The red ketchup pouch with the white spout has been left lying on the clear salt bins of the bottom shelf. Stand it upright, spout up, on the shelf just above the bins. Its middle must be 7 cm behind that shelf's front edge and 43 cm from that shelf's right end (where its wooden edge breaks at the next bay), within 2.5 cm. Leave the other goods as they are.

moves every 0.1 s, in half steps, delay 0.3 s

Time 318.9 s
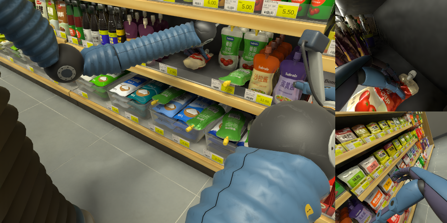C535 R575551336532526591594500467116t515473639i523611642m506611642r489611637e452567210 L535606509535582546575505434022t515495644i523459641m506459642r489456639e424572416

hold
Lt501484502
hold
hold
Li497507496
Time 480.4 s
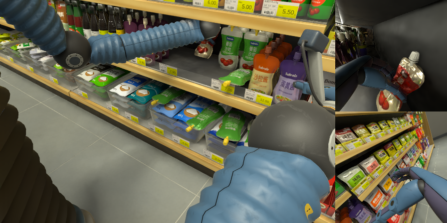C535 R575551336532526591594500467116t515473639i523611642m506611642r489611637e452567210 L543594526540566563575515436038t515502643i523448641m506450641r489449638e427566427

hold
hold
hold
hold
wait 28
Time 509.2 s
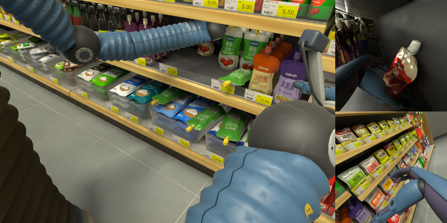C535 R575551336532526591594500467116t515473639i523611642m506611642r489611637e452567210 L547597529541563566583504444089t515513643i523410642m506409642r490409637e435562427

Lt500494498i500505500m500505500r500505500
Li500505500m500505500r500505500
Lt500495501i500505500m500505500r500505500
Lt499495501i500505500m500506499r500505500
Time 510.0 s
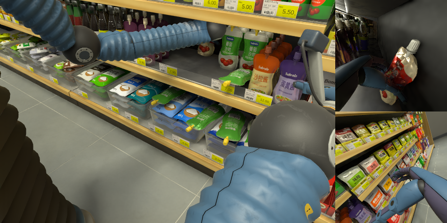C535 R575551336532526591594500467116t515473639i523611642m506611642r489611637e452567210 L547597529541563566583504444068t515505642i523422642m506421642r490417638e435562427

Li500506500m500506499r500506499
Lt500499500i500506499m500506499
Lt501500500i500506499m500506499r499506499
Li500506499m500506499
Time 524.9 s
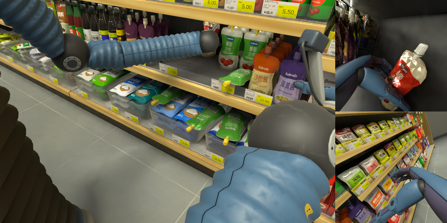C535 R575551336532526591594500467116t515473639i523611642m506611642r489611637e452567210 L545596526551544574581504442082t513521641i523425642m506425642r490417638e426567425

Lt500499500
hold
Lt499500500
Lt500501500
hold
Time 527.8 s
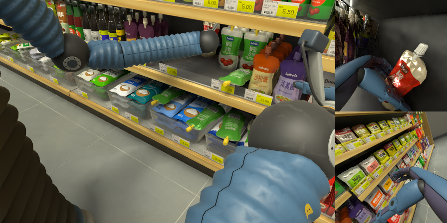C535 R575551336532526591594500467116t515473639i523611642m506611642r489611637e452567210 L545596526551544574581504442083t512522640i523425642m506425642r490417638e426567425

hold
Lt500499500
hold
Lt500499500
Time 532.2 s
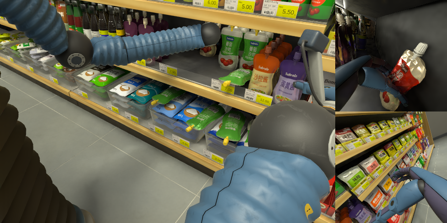C535 R575551336532526591594500467116t515473639i523611642m506611642r489611637e452567210 L546597528549554569580504440058t516509641i523436643m506436643r490432638e429565426

Lt500498501i500507499m500507499r500506500
Li499506500m500507499r499506499
Li499506500r499507499
Li499507499m500507499r500507499
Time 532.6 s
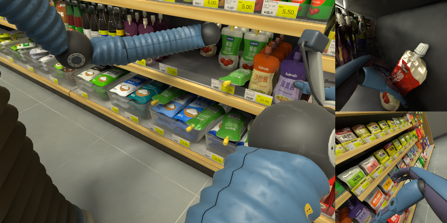C535 R575551336532526591594500467116t515473639i523611642m506611642r489611637e452567210 L546597528549554569580504440056t515513640i524442643m506441643r490437638e429565426

Li500508499m500507499r500506499
Li500508499m500507499r500507499
Li499508499m500507499
Li499503498m500508498r500507499
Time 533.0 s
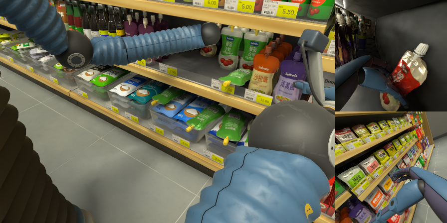C535 R575551336532526591594500467116t515473639i523611642m506611642r489611637e452567210 L546597528548554569580505440052t515513640i524446643m506446643r489442638e429565426

Lm500508498r500507499
Lm500508498r500507499
Lt500492503i499506498m500503498r500509499
Lt500488504i498509497m500503497r501510499
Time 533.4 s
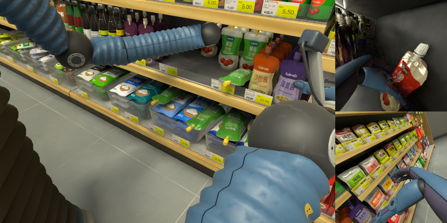C535 R575551336532526591594500467116t515473639i523611642m506611642r489611637e452567210 L546597528549554569580505440050t515514640i524448643m506451644r489447638e429565426

Lt500483505i498511497m500504497r501505498
Li498509497r501506497
hold
Lr500505498
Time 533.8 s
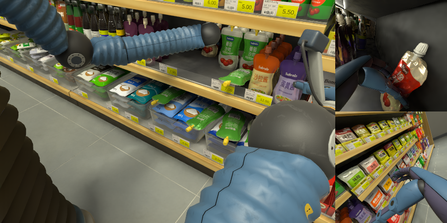C535 R575551336532526591594500467116t515473639i523611642m506611642r489611637e452567210 L546597528548554569580505440045t515512641i523452642m506453643r489452640e429565426

hold
hold
hold
hold
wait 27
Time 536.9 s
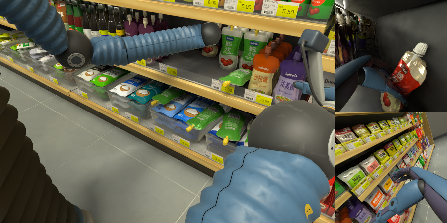C535 R575551336532526591594500467116t515473639i523611642m506611642r489611637e452567210 L546597528548554569580505440041t515509642i523453642m507453642r489451639e429565426

hold
hold
hold
hold
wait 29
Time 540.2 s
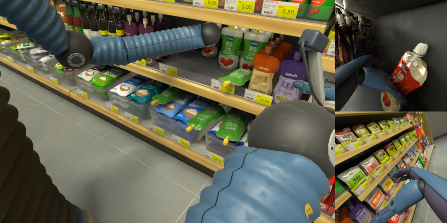C535 R575551336532526591594500467116t515473639i523611642m506611642r489611637e452567210 L546597528549554569580505440041t515509642i523453642m507453642r489451639e429565426

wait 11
L499494497502500496500
L497494497504500495500
L496494494507500494500e491502505
L496494494507500494500
L494494493508502493500
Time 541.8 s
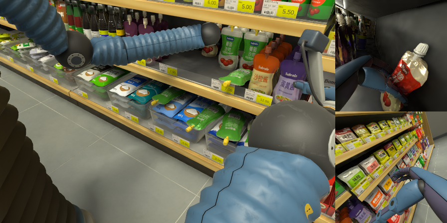C535 R575551336532526591594500467116t515473639i523611642m506611642r489611637e452567210 L546596528549553569580504440041t515509642i523453642m507453642r489451639e428566426

L496494494508502493500
L494494493508500493500
L496492494507500494500
L495490496506500496500
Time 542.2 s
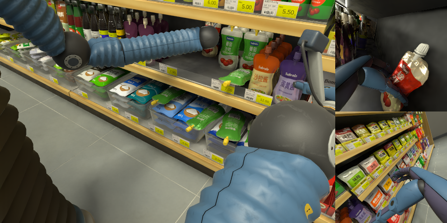C535 R575551336532526591594500467116t515473639i523611642m506611642r489611637e452567210 L546596527552547571579504439041t515509642i523453642m507453643r489451639e425567426

L495488498504500495500
L495486498
L497486497
L499488497503500499500
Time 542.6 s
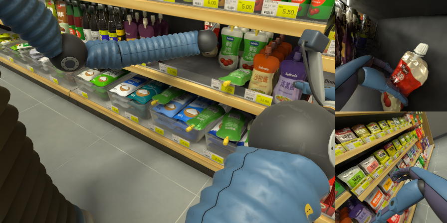C535 R575551336532526591594500467116t515473639i523611642m506611642r489611637e452567210 L545595527553542573580505440041t515509642i523453642m507453643r489452639e423568426

hold
L498494499
hold
hold
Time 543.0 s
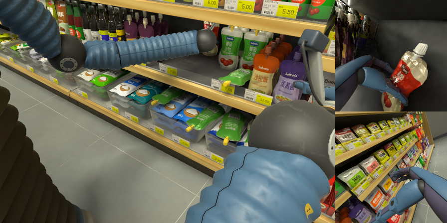C535 R575551336532526591594500467116t515473639i523611642m506611642r489611637e452567210 L545594526554541574580504440041t515509642i523453642m507453643r489452639e423568426

hold
hold
hold
hold
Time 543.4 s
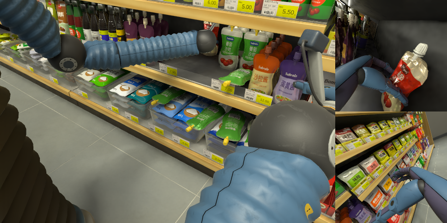C535 R575551336532526591594500467116t515473639i523611642m506611642r489611637e452567210 L545594526554541574580504440041t515509642i523453642m507453643r489452639e423568426

hold
hold
hold
hold
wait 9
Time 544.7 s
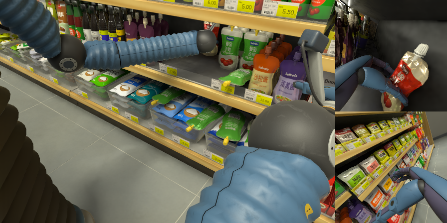C535 R575551336532526591594500467116t515473639i523611642m506611642r489611637e452567210 L545594526554541574580504440041t515509642i523453642m507453643r489452639e423568426

hold
hold
hold
hold
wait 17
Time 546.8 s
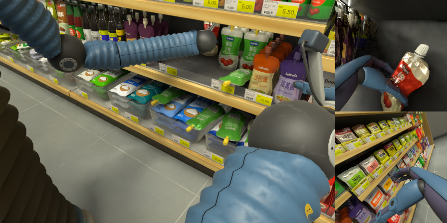C535 R575551336532526591594500467116t515473639i523611642m506611642r489611637e452567210 L545594526554541574580504440041t515509642i523453642m507453642r489452639e423568426

hold
hold
hold
hold
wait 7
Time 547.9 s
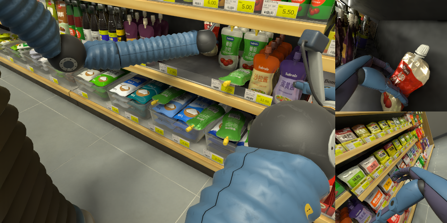C535 R575551336532526591594500467116t515473639i523611642m506611642r489611637e452567210 L545594526554541574580504440041t515509642i523453642m507453642r489452639e423568426

hold
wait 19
L492492490
L484490477501504498500
L474490462503506499500
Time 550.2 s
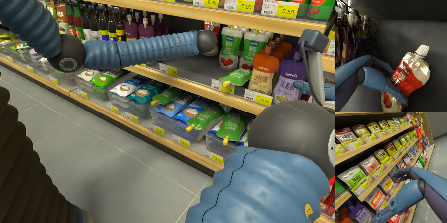C535 R575551336532526591594500467116t515473639i523611642m506611642r489611637e452567210 L545594526554541574580504440041t515509642i523453642m507453642r489452639e423568426

L465490451503508497500
L462490443503510497500e434524485
L460490442505512498500
L461490440505512498500
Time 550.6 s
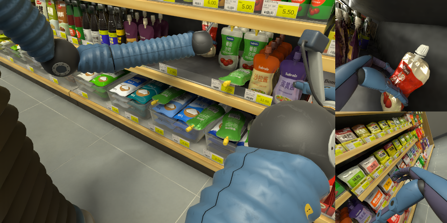C535 R575551336532526591594500467116t515473639i523611642m506611642r489611637e452567210 L540593519557539572577505437041t515509642i523453642m507453642r489452639e414572423

L463494437503514499500
L466494436503514499500
L466494436505516498500e432512489
L467494437505516498500e433508493
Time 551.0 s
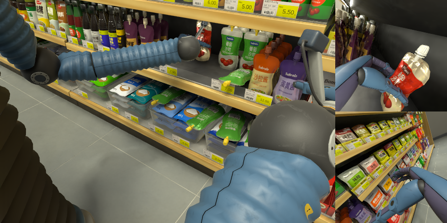C535 R575551336532526591594500467116t515473639i523611642m506611642r489611637e452567210 L533592506564537568571506430041t515509642i523453642m507453642r489452639e399577420

L468494441503514499500e437506493
L470496445503514499500
L473496448503514499500
L477498454503512497500
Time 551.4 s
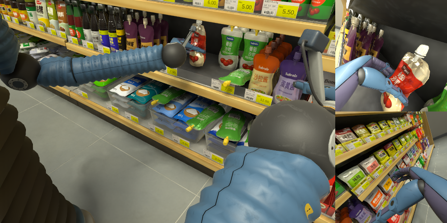C535 R575551336532526591594500467116t515473639i523611642m506611642r489611637e452567210 L526592493571535561563508423041t515509642i523453642m507453642r489452639e385579417

L480500462503510497500
L486504474503508499500
L490502482
L495506491
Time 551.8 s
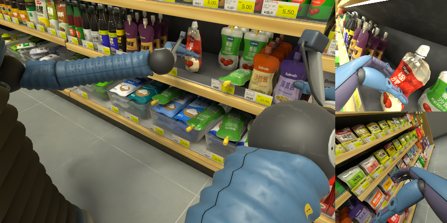C535 R575551336532526591594500467116t515473639i523611642m506611642r489611637e452567210 L521593483576533555556509418041t515509642i523453642m507453642r489452639e374579416

L497504497
L498500499
hold
hold
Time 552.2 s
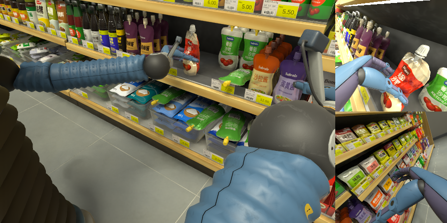C535 R575551336532526591594500467116t515473639i523611642m506611642r489611637e452567210 L520595480577533554555509417041t515509642i523453642m507453642r489452639e372580415

hold
hold
hold
hold
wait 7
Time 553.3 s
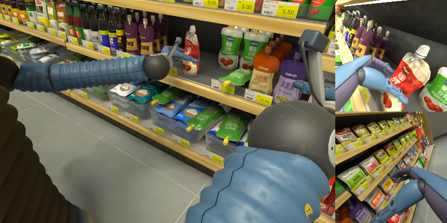C535 R575551336532526591594500467116t515473639i523611642m506611642r489611637e452567210 L520595480577533554555509417041t515509642i523453642m507453642r489452639e372580415

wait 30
L500498500500502500500
hold
L498500499
hold
L499498497
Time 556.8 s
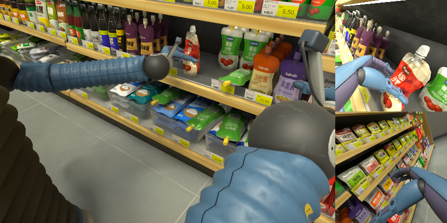C535 R575551336532526591594500467116t515473639i523611642m506611642r489611637e452567210 L520595481577533554554509416041t515509642i523453642m507453642r489452639e372579415

hold
hold
L498496499
hold
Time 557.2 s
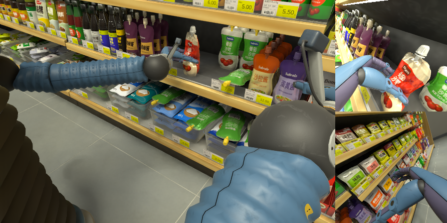C535 R575551336532526591594500467116t515473639i523611642m506611642r489611637e452567210 L520596480578533554554509416041t516509642i523453642m507453642r489452639e372579415

hold
L500498500t498502501i500497500m499497500r501497500
hold
Lt498502501i499497500m499497500r501497500
L498496499t498502500i499497500m500497500r501497500
Li499497500m500497500
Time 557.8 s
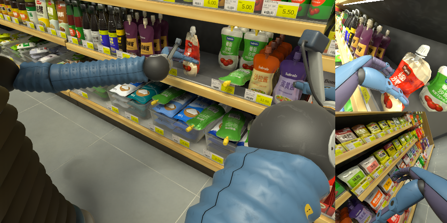C535 R575551336532526591594500467116t515473639i523611642m506611642r489611637e452567210 L521596481578533554554509416051t515514642i523448643m506449643r490448639e372579415

Lt498501500i499497500m500497500r500497500
Lt498502500i499497500m500497500r500497499
Li500497500m500497500
Li500497500m500497500r500497499
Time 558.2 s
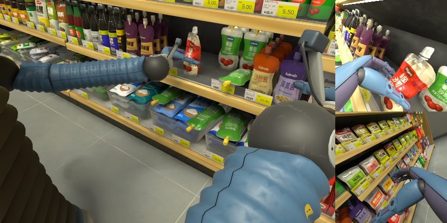C535 R575551336532526591594500467116t515473639i523611642m506611642r489611637e452567210 L520596481578533554554509416060t514519641i522444644m506445644r491445639e372580415

Lt499501500i500497500m500497500r500497499
Lt500501499m500497499
Lt500501499i500497499m500497499r500497499
Lt500502499m500497499r500497499
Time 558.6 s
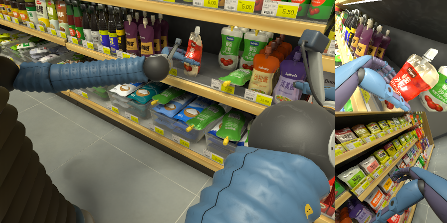C535 R575551336532526591594500467116t515473639i523611642m506611642r489611637e452567210 L520596481578533554554509416066t513521641i522440644m506441644r490441638e372580415

Li501497500m500497500
Li501497499m500497499r500496500
Lt500502499m500497499r500496500
Li500497499m500497499r500496500
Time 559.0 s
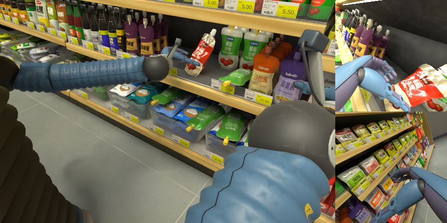C535 R575551336532526591594500467116t515473639i523611642m506611642r489611637e452567210 L520596481578533554554509416071t512523640i522437643m506437643r490438637e372579415

Li500496500m500496500r500496501
Lt500502500i500496500m500496500r500495501
Li501496500m500496500
Li501497500m500497500r499496500
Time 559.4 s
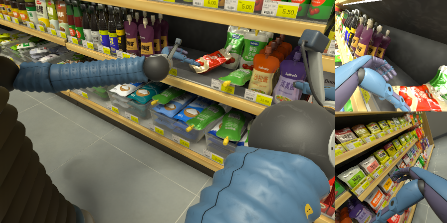C535 R575551336532526591594500467116t515473639i523611642m506611642r489611637e452567210 L520596481578533554554509416077t512525639i522433642m506433642r490433637e372579415

Lt500496501r499496500
Li500499500r500496500
Lt500499500r500496500
Lr500496500
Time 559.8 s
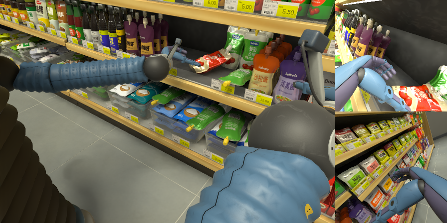C535 R575551336532526591594500467116t515473639i523611642m506611642r489611637e452567210 L520596481578533554554509416082t512526639i523428642m506428642r490427638e372579415

Lr500496500
Lt500502500r500496500
hold
hold
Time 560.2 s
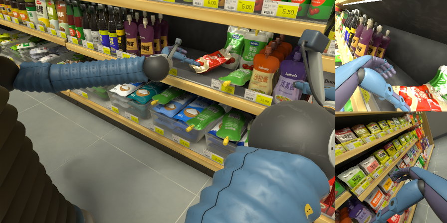C535 R575551336532526591594500467116t515473639i523611642m506611642r489611637e452567210 L520596481578533554554509416081t512524639i523428642m506428642r490422638e372579415

Lt500497501
Lt500497501
Lt500499500
Lt500502499
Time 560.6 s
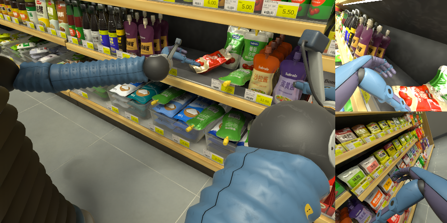C535 R575551336532526591594500467116t515473639i523611642m506611642r489611637e452567210 L520596481578533554554509416082t512525639i523428642m506428642r490419638e372579415

hold
hold
Lt500502499
hold
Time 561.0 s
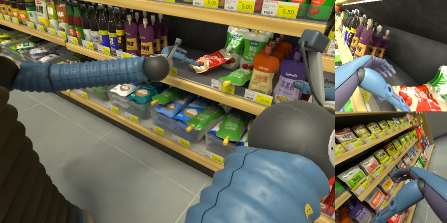C535 R575551336532526591594500467116t515473639i523611642m506611642r489611637e452567210 L520596481578533554554509416082t512525639i523428642m506428642r490419638e372579415

hold
Lt500502499
hold
hold
Lt500502500
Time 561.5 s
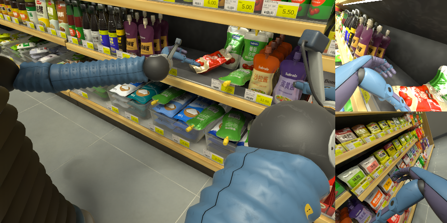C535 R575551336532526591594500467116t515473639i523611642m506611642r489611637e452567210 L520596481578533554554509416084t512527638i523428642m506428642r490419638e372579415

hold
Lt500499500
Lt500493503
Lt500496502
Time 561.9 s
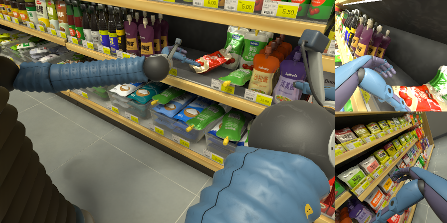C535 R575551336532526591594500467116t515473639i523611642m506611642r489611637e452567210 L520596481578533554554509416086t512529638i523428642m506428642r490419638e372579415

Lt499500500
Lt500498500
Lt501497501
Lt501500500
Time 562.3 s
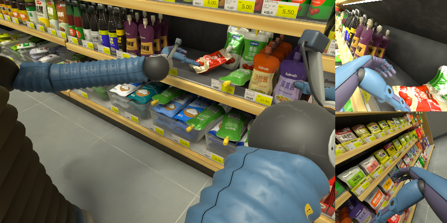C535 R575551336532526591594500467116t515473639i523611642m506611642r489611637e452567210 L520596481578533554554509416082t512525639i523428642m506428642r490419638e372579415

Lt500502500
hold
Lt500502499
Lt499500500
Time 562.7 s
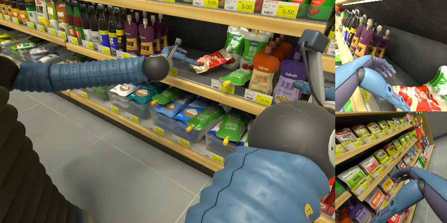C535 R575551336532526591594500467116t515473639i523611642m506611642r489611637e452567210 L520596481578533554554509416082t512525639i523428642m506428642r490419638e372579415

Lt499500500
Lt500501500
Lt501499500
Lt501497501
hold
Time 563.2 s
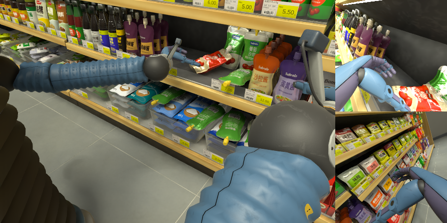C535 R575551336532526591594500467116t515473639i523611642m506611642r489611637e452567210 L520596481578533554554509416083t511526639i523428642m506428642r490419638e372579415

Lt500501499
Lt500502499
hold
Lt500502500
hold
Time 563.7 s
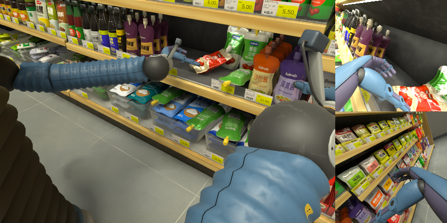C535 R575551336532526591594500467116t515473639i523611642m506611642r489611637e452567210 L520596481578533554554509416082t512525639i523428642m506428642r490419638e372579415

hold
Lt500496501
Lt500495502
Lt500498501
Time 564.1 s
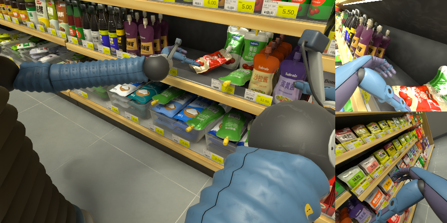C535 R575551336532526591594500467116t515473639i523611642m506611642r489611637e452567210 L520596481578533554554509416083t512526639i523428642m506428642r490419638e372579415

Lt500502499
Lt501500500
Lt500499500
Lt500502499
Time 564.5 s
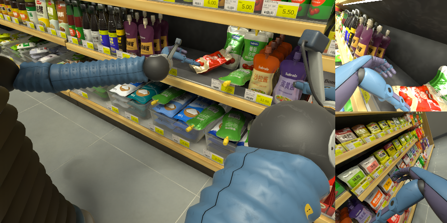C535 R575551336532526591594500467116t515473639i523611642m506611642r489611637e452567210 L520596481578533554554509416080t512523640i523428642m506428642r490419638e372579415

Lt499502499
hold
Lt500502499
hold
hold
